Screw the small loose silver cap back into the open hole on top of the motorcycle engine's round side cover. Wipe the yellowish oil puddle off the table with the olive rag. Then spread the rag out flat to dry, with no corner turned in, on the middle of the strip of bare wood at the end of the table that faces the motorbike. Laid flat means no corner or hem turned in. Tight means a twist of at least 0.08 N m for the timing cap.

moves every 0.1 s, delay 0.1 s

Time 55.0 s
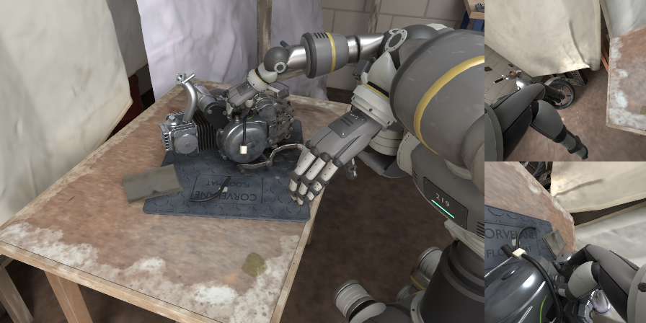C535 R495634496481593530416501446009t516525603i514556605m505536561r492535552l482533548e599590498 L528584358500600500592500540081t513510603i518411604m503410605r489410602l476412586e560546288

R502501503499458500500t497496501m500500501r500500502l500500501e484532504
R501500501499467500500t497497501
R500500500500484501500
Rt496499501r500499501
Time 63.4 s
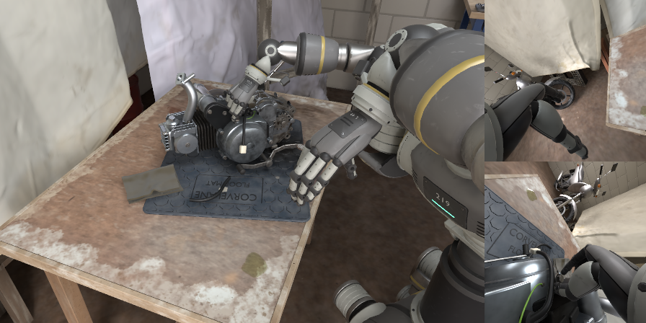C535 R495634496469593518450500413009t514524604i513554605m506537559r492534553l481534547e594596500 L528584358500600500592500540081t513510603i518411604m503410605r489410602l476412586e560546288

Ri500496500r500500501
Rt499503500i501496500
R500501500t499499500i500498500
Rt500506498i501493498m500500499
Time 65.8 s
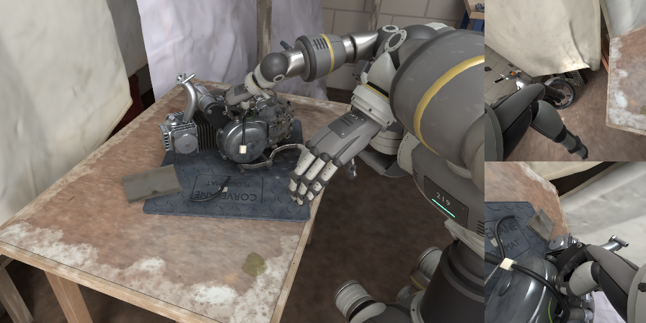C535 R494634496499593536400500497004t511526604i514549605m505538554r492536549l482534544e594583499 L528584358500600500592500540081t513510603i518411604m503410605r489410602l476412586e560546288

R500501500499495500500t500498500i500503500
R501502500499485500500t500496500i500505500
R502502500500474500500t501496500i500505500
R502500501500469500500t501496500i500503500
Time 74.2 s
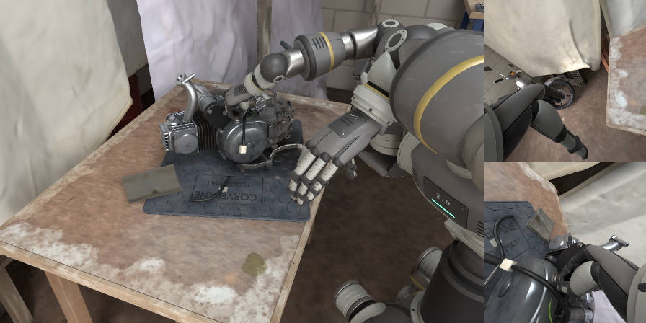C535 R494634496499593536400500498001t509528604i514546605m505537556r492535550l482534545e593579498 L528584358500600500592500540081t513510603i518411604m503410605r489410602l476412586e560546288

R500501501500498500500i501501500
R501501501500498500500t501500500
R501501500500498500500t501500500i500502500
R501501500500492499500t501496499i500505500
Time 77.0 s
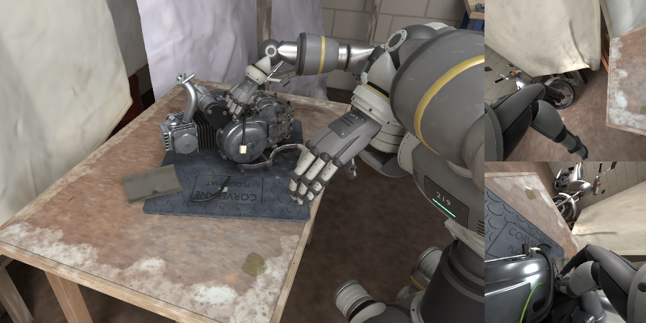C535 R495634496470593520444500417003t513528605i514550606m506537560r492534553l482533548e596594499 L528584358500600500592500540081t513510603i518411604m503410605r489410602l476412586e560546288

R499502500500516500500t503509497i501490496m500500499l500500499
R500501500500516500500t504512496i501489496r500500499
R500501500500516500500t504513496i501488496
R500501499501516500500t505514495i502488496m500500499
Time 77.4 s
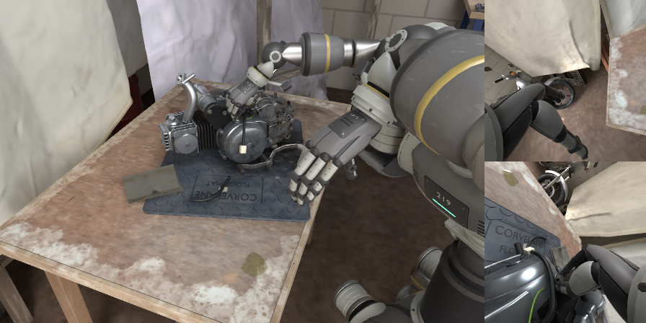C535 R494634496476594526426500433002t512528604i513548605m506537559r492534552l482533547e598588499 L528584358500600500592500540081t513510603i518411604m503410605r489410602l476412586e560546288

R500501499500512500500t505515495i502487496l500500499
R500502500500506500500t505517494i502486495m500500499r500500499
Rt506518493i503485494m500500499
Rt506519493
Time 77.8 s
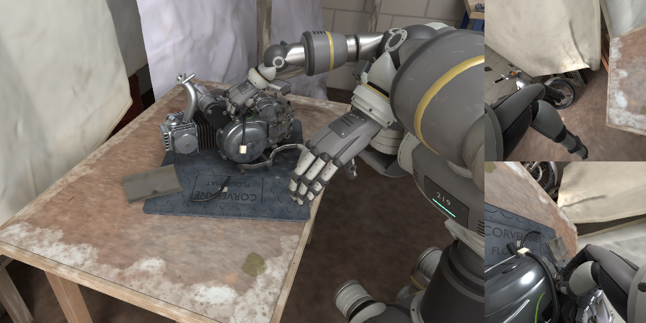C535 R494634496480593529417500444002t512528604i513547605m506537558r492534552l482533547e598584498 L528584358500600500592500540081t513510603i518411604m503410605r489410602l476412586e560546288

Rt507521492i503484493m500500499
R501502499t503511497i500491497
R502502499500501499500t499500500i499500500m500500501
R502502499500502499500t499499500i499501500m500500501
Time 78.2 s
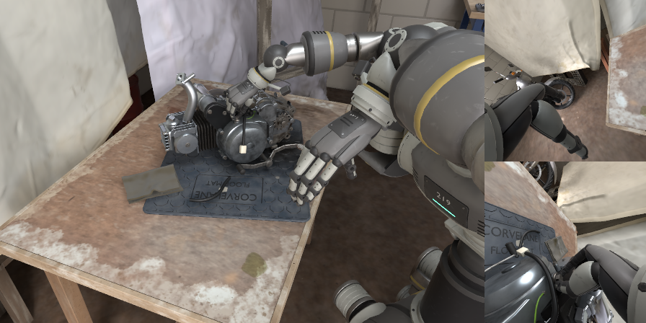C535 R494634496479593530417500444002t512528605i515547605m506537557r492534551l482533546e598584498 L528584358500600500592500540081t513510603i518411604m503410605r489410602l476412586e560546288

R501501500500502499500
R500502500500507499500t501499500i500501500
R500502500500517499500t501499500e497486498
R500501499500524500500t501497500i500503500
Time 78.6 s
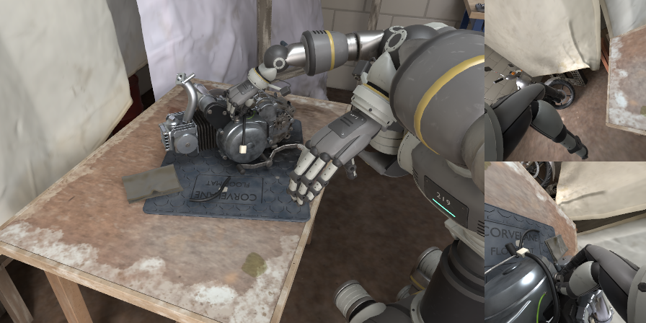C535 R495634496483593531412500452005t511526605i513549605m506537558r492534551l482533546e598580497 L528584358500600500592500540081t513510603i518411604m503410605r489410602l476412586e560546288

R499502499500527500500i499503500e493490500
R499502500500521500500i499503500
R499501500500510500500i499503500
Rt501499500
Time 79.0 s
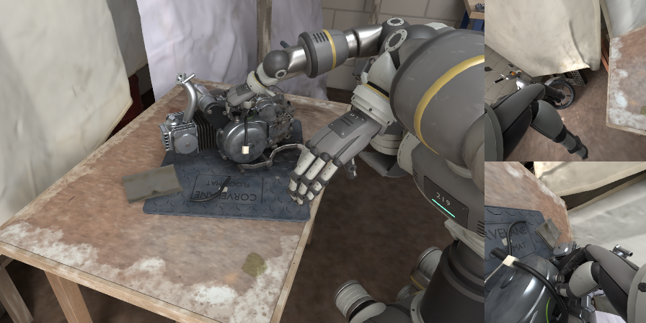C535 R495635496493594535402500481008t511524605i513552605m506537558r492534551l482533546e596578498 L528584358500600500592500540081t513510603i518411604m503410605r489410602l476412586e560546288

R500500500i500500499
Rt502500500m500500501r500500502l500500501
Rt502504500i500497500m499500504r500500504l500500504
Rt501505500i500498501
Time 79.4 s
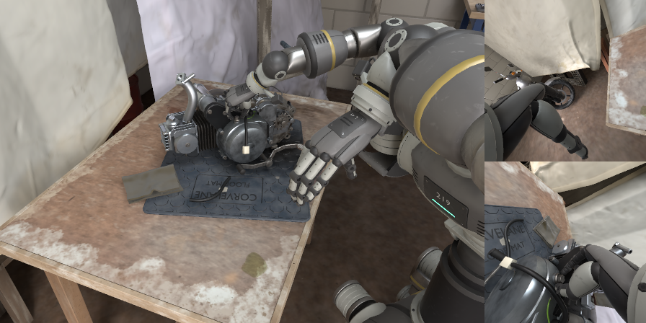C535 R495635496494594535401500483008t511524604i513553605m506537558r492534551l482533546e596578498 L528584358500600500592500540081t513510603i518411604m503410605r489410602l476412586e560546288

Ri500498501
Rt501506499i501495499m500500501
R500500500t502509497i502491497m500500499r500500499l500500499
Rm500500498r500500498l500500498
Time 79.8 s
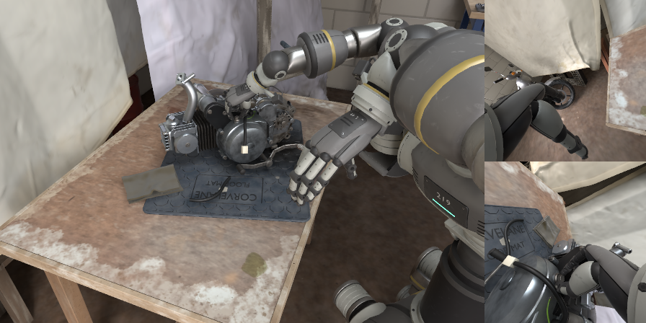C535 R495634496494594535401500483005t512527605i513552606m505537562r492534555l482533550e596578498 L528584358500600500592500540081t513510603i518411604m503410605r489410602l476412586e560546288

Ri501492498
R500501499500501500500t502508498m500500498r500500498l500500498
R500501499500503500500t501510497i501491497m500500498
R500501499500506500500t502511497i502490496
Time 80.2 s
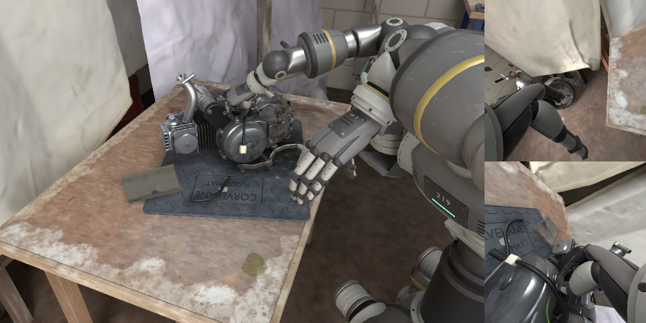C535 R495634496495593535401500484002t512528604i513550605m505537560r492534553l482533548e596578498 L528584358500600500592500540081t513510603i518411604m503410605r489410602l476412586e560546288

R499501499500509500500t502512497i502489496r499500499l501500499
R499501500500509500500t503513496i502488496m500500499
R499501499500509500500t503514495
R500501499500509499500t504516495i502486495
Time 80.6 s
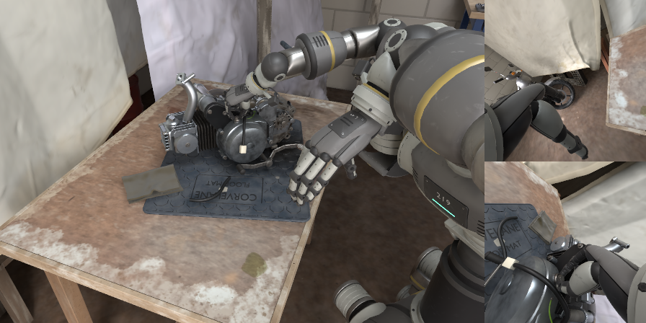C535 R495634496498593535400500495002t511529604i514549605m505537559r491534552l482533547e594578498 L528584358500600500592500540081t513510603i518411604m503410605r489410602l476412586e560546288

R500501500500509499500t504517494i502485494m500500499r500501499
R499501500501510500500t505518493i502484493
R499501500501508500500t506519493i503483493l500501499
R500501501t507521492
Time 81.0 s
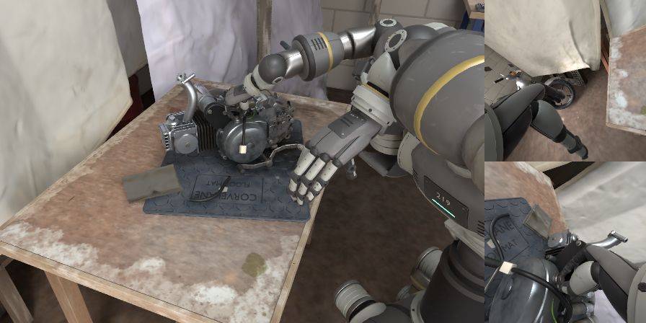C535 R495634495503593536400500510001t509529604i513548605m505537557r491535551l482533547e591579499 L528584358500600500592500540081t513510603i518411604m503410605r489410602l476412586e560546288

Rt508522491i503482492m501500499r500500499
Rt509523490
Rt509524490i503480491l500500499
Rt515522490i500479490
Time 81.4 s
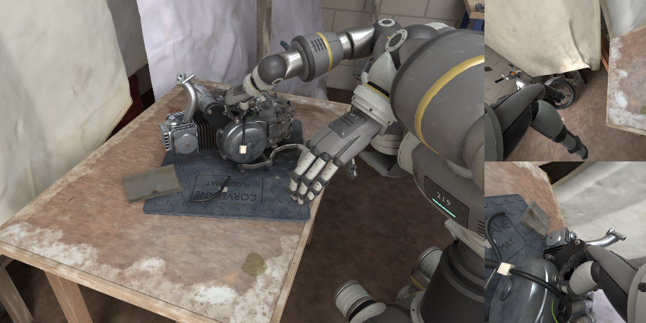C535 R495634496504593537401499511000t511530604i517548605m505536555r491535550l482534546e591579499 L528584358500600500592500540081t513510603i518411604m503410605r489410602l476412586e560546288

Rt515522490m500501501
hold
hold
Rt507518492i503479490
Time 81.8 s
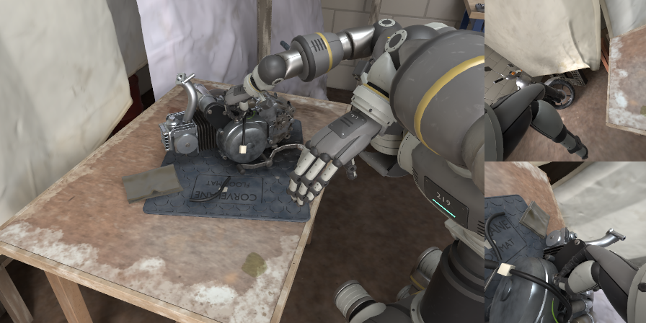C535 R495634496504593536401500511000t519532604i514548605m506536556r491535550l482534545e591579499 L528584358500600500592500540081t513510603i518411604m503410605r489410602l476412586e560546288

Rt506518492
hold
hold
hold
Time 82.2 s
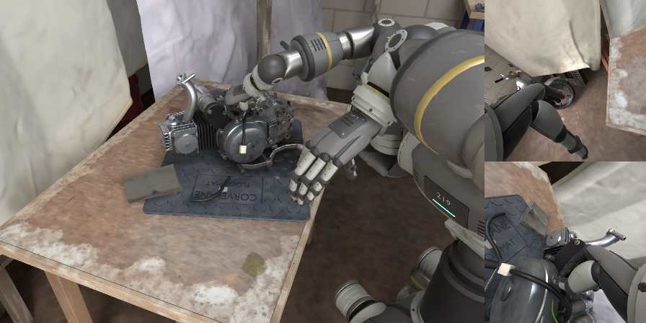C535 R495634496504593536401500511000t519531604i514548605m506536556r491535550l482534545e591579499 L528584358500600500592500540081t513510603i518411604m503410605r489410602l476412586e560546288

hold
Rt492490500i499507500
Rt488485498
Rt485486497
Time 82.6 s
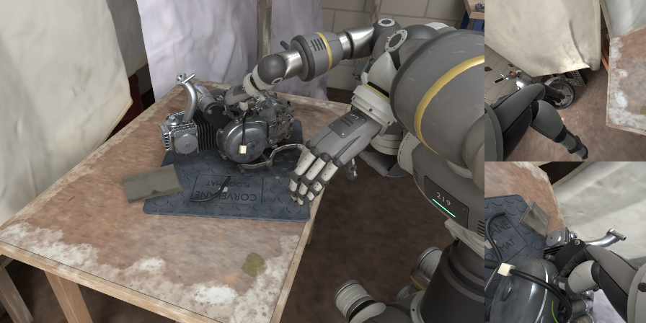C535 R495634496504593536401500511000t519531604i514548605m506537556r491535550l482534545e591579499 L528584358500600500592500540081t513510603i518411604m503410605r489410602l476412586e560546288

Rt490489497i499507499
Rt500499501i499502500
Rt505503502i499499500
Rt506505503i500497501
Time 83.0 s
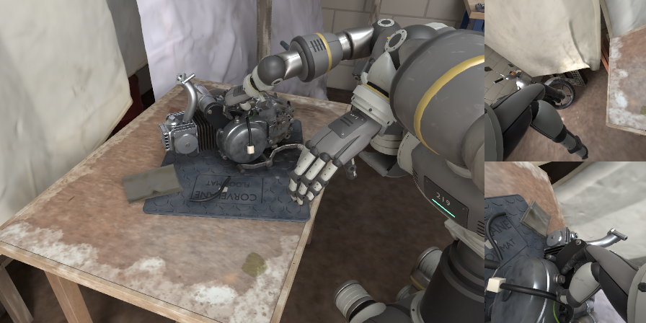C535 R495635495504593536401500512015t508519601i513556604m506537556r491535550l482534545e591579499 L528584358500600500592500540081t513510603i518411604m503410605r489410602l476412586e560546288

hold
hold
Rt502501500
hold
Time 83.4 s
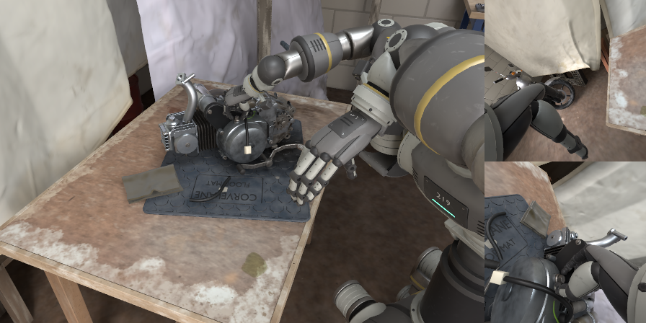C535 R495635496504593536401500511009t513524604i513554605m505537556r491535550l482534545e591579499 L528584358500600500592500540081t513510603i518411604m503410605r489410602l476412586e560546288

hold
hold
hold
R500500502499492500500
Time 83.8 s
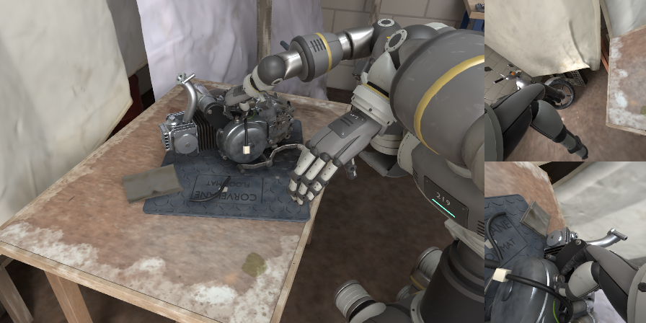C535 R495635496504593536401500511008t514525604i513554605m505537556r491535550l482534545e591579499 L528584358500600500592500540081t513510603i518411604m503410605r489410602l476412586e560546288

R500499502499483500500e512499497
R501499502500480500500
R501500502500480500500
R500500502500483500500t499499500i501500499
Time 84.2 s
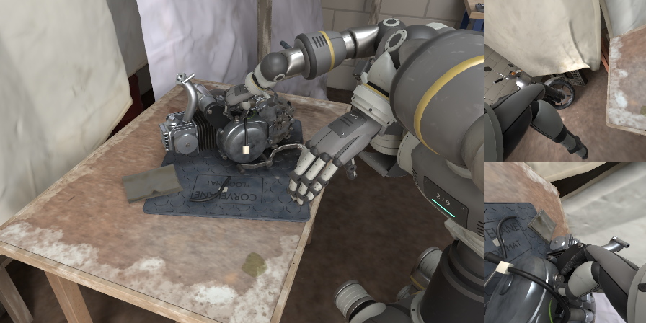C535 R495634496497593536400500492007t515525604i513554605m506537556r491535550l482534545e594578498 L528584358500600500592500540081t513510603i518411604m503410605r489410602l476412586e560546288

R500500502500488500500i501500500
R500500501500494501500i501500500
Ri501500500
Rt499498501
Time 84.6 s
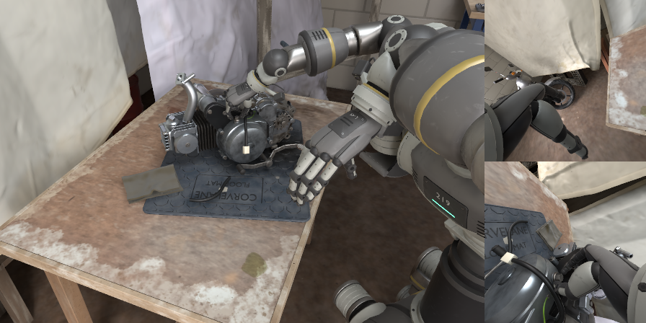C535 R494634497490593535404500473007t516525604i514554605m506537556r491535550l482534545e597576497 L528584358500600500592500540081t513510603i518411604m503410605r489410602l476412586e560546288

Rt498498501i501500500
Rt497503501i503493500
Rt499514498i503488497
Rt499514498i502487496
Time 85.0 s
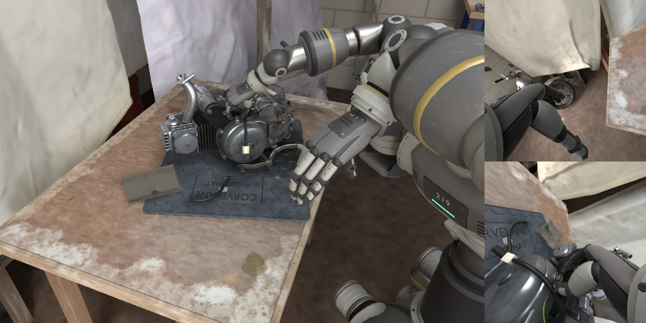C535 R494634497490593535404500473005t514526604i516551605m506537556r491535550l482534545e597576497 L528584358500600500592500540081t513510603i518411604m503410605r489410602l476412586e560546288

Rt500522494i500485493
Rt499525492i499485493
R500502500t499528489
Rt499530487
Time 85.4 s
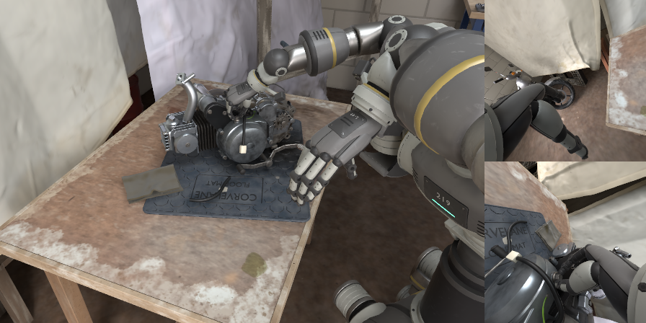C535 R495634497490593535404500473001t513530605i518549605m506537556r491535550l482534545e597576497 L528584358500600500592500540081t513510603i518411604m503410605r489410602l476412586e560546288

Rt500529487
Rt500528488
hold
hold
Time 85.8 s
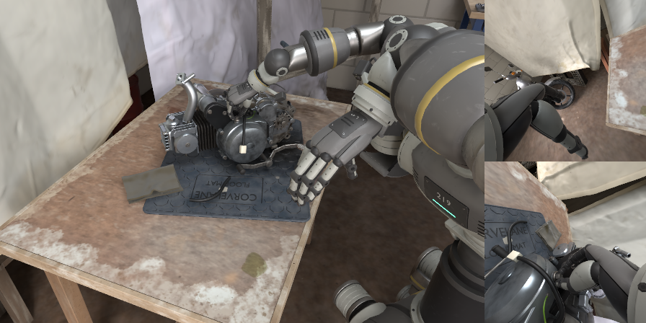C535 R495634497490593535404499474000t513531605i518550605m506537556r491535550l482534545e597576497 L528584358500600500592500540081t513510603i518411604m503410605r489410602l476412586e560546288

Rt511526489
Rt513526489
hold
hold
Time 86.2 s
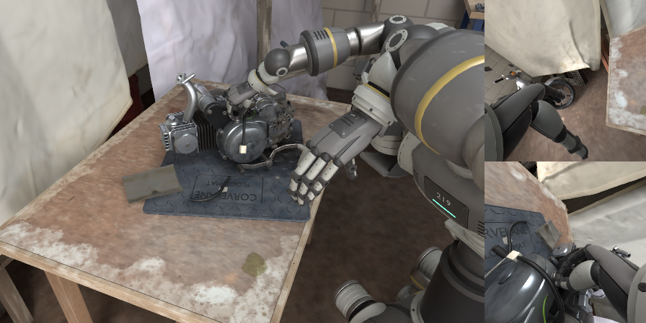C535 R495634497490593535404499474000t515531606i518550605m506537556r491535550l482534545e597576497 L528584358500600500592500540081t513510603i518411604m503410605r489410602l476412586e560546288

hold
hold
hold
hold
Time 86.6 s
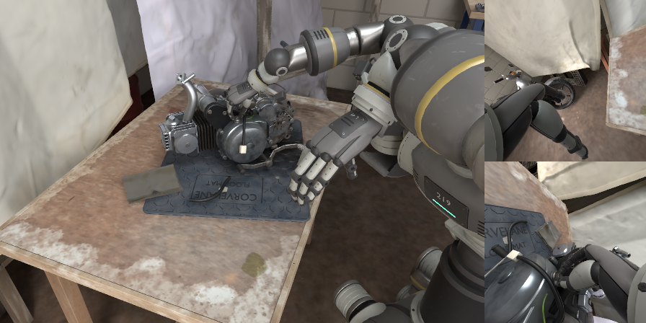C535 R495634497490593535404500473000t516531606i519550605m506537556r491535550l482534545e597576497 L528584358500600500592500540081t513510603i518411604m503410605r489410602l476412586e560546288

hold
R498503498499505499500
R498503498499509499500
R497503498500511500500e495505502
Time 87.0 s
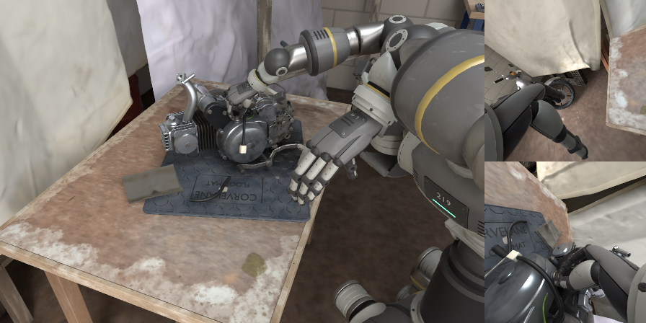C535 R495634497491593535403500476000t516532606i519550605m506537556r491535550l482534545e597576497 L528584358500600500592500540081t513510603i518411604m503410605r489410602l476412586e560546288

R497503498500512500500
R497503498500512500500
R498503498500511500500
R498503498500507500500
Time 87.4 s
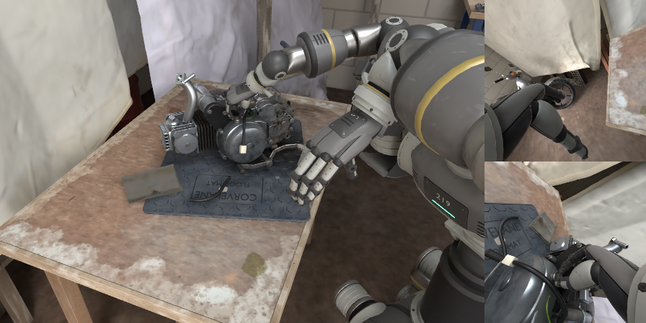C535 R495634497498593536400500495000t514531606i519550605m506537556r491535550l482534545e594577498 L528584358500600500592500540081t513510603i518411604m503410605r489410602l476412586e560546288

hold
Rt514526488
Rt518526488
hold
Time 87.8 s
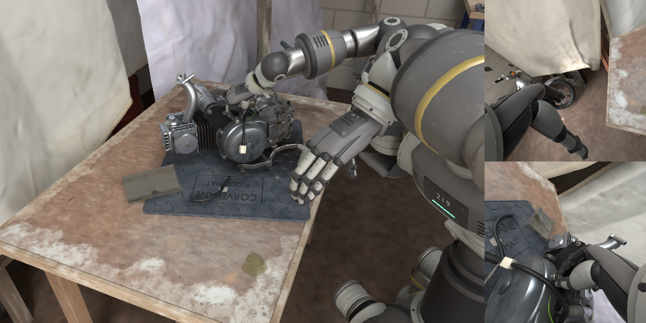C535 R495634497499593536400500499000t514531606i519550605m505537556r491535550l482534545e594577498 L528584358500600500592500540081t513510603i518411604m503410605r489410602l476412586e560546288

R498503498499504499500
R498503498499508499500
R497504497500509500500
R497504497500509500500
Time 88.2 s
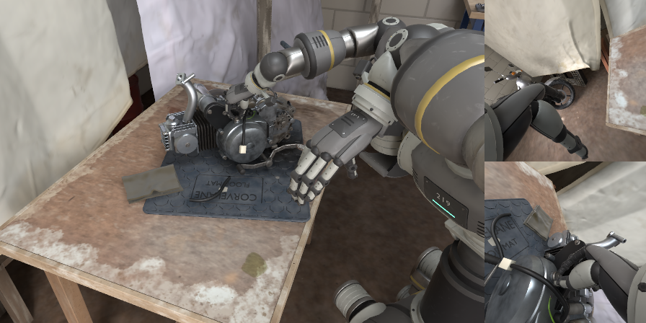C535 R495634497502593536400500504000t517531606i519550605m505537556r491535550l482534545e593577498 L528584358500600500592500540081t513510603i518411604m503410605r489410602l476412586e560546288

R497503498499506499500
hold
hold
Rt504511497i500499499
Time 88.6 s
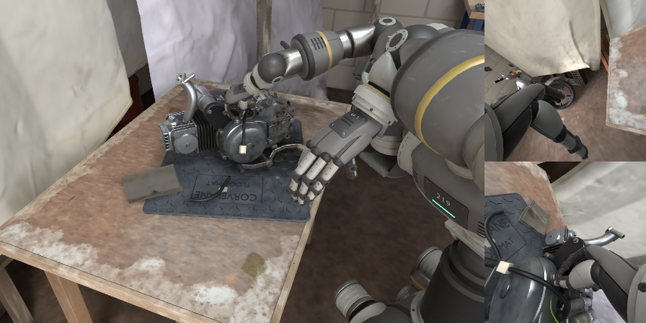C535 R495634497505593536401500513000t517531606i519550605m505536555r491535550l482534545e591578498 L528584358500600500592500540081t513510603i518411604m503410605r489410602l476412586e560546288

Rt490486499i500507500
Rt489489498
Rt489491497i499507499
R499502500t496491499i500502500m500500501
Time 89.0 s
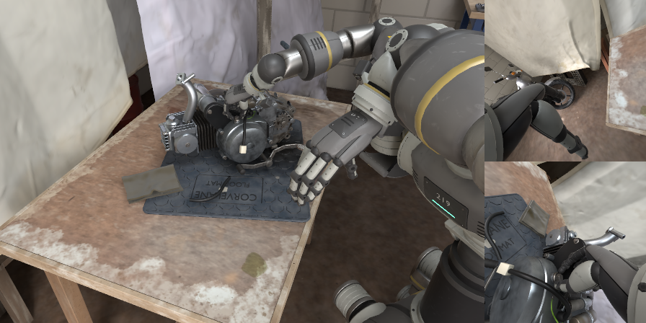C535 R495634496505593536401500512008t512525606i519555605m506536555r491535550l482534545e590578499 L528584358500600500592500540081t513510603i518411604m503410605r489410602l476412586e560546288

Rt502496501i500499500
Rt505498502i501497501
hold
Rm500501500
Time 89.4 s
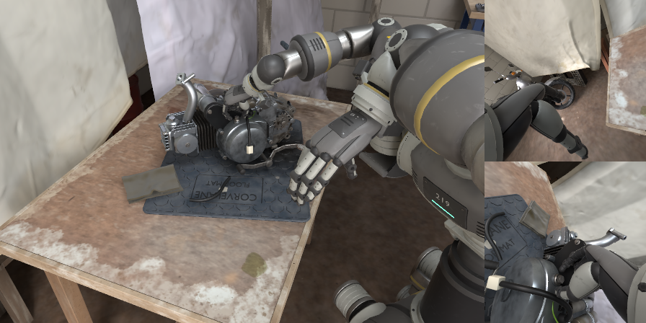C535 R494634496505593536401500512012t510520605i519555605m506536555r491535550l482534545e590578499 L528584358500600500592500540081t513510603i518411604m503410605r489410602l476412586e560546288

hold
hold
R500494501
R499485500500501500500e501500500
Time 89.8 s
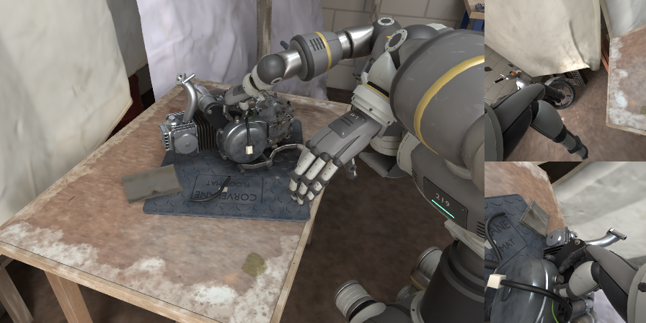C535 R494634496505593536401500512012t511521606i519554605m506536555r491535550l482534545e590578499 L528584358500600500592500540081t513510603i518411604m503410605r489410602l476412586e560546288

R496475493499505500500t501500500e494500502
R491471483498510501500t500501499i499500500
R484479469496517501500
R479490462496522501500i499500500
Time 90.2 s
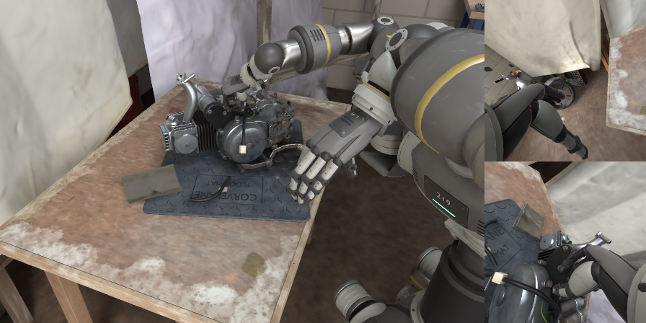C535 R492623491508594533403500523012t513521606i519554605m506537555r491535550l482534545e582577500 L528584358500600500592500540081t513510603i518411604m503410605r489410602l476412586e560546288

R485497474497515501500i499500500
R495499491499506500500
R501498499500501500500
R500500500
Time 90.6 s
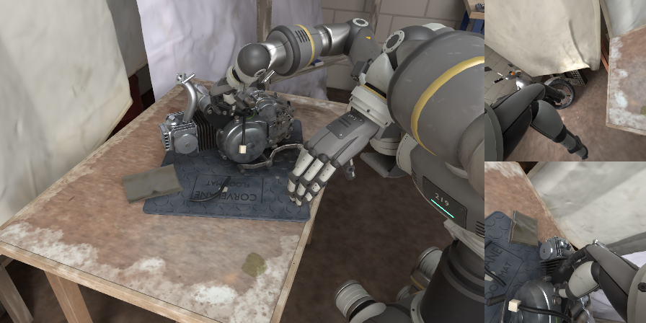C535 R487622481513595527409500541011t513522605i518554605m506537555r491535550l482534545e572579500 L527584358500600500592500540081t513510603i518411604m503410605r489410602l476412586e560546288

hold
hold
R488501485498511501500t499496499i495506500m500500505r500499504l500499504
R475503471495523503500t500493499i495509500
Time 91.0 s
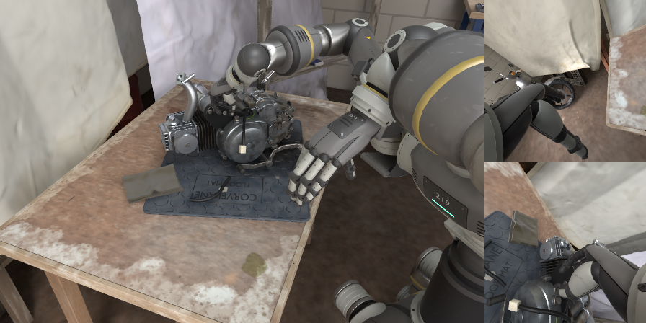C535 R487622481513595527409500542011t513522605i518554605m506537555r491535550l482534545e567580500 L528584358500600500592500540081t513510603i518411604m503410605r489410602l476412586e560546288

R466510468495527504500m500500505
R465513474495527504500t500496500m500500504r500500502l501500502
R464515480495526505500r500500502
R462519484495526506500
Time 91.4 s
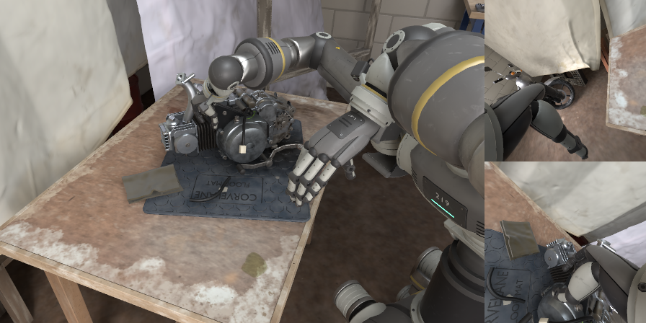C535 R474625469515598515430500571022t513515604i513563605m506536561r492534554l482533549e546588496 L527584358500600500592500540081t513510603i518411604m503410605r489410602l476412586e560546288

R461523485496527507500
R460523486497526507500
R460526488498524508500e462522470
R460532491500522508500
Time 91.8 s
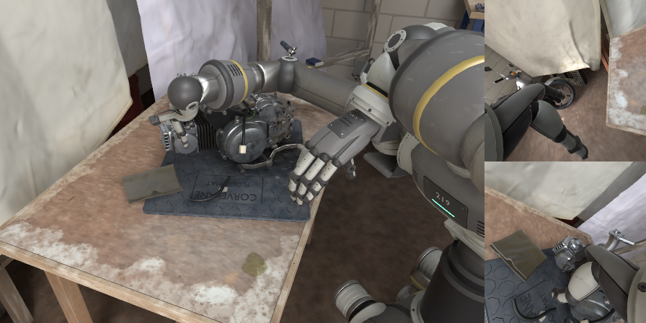C535 R455636461508600502467501595022t513515604i513563605m506536563r492534556l482533550e522602482 L528584358500600500592500540081t513510603i518411604m503410605r489410602l476412586e560546288

R463539497502515507500
R470545503503506505500
R479541507503499503500
R486535509503495502500
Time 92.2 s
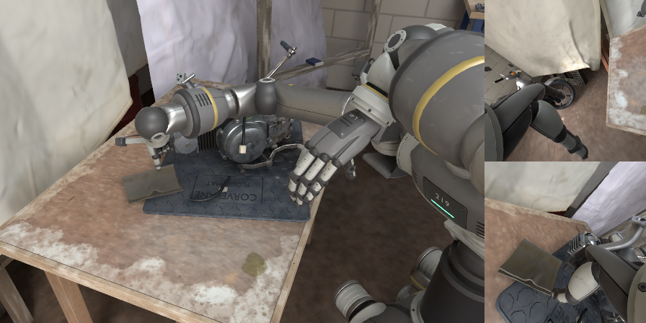C535 R440653461500600504486496599022t513515604i513563605m506536563r492534556l482533550e514611472 L528584358500600500592500540081t513510603i518411604m503410605r489410602l476412586e560546288

R489528509503494501500
R492523507502495501500
R494518505502496501500
R496513504
